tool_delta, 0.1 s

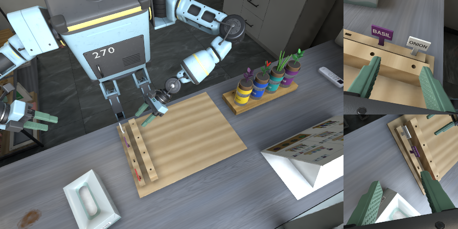R -463 557 383, 53 81 23, 82 -56 9, 56. L -187 737 511, -72 54 -42, -50 1 87, 56. Base. Camera 841, -6 81 58, 100 7 0

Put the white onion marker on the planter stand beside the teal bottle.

R500500500500500500500 L512524538490498505500
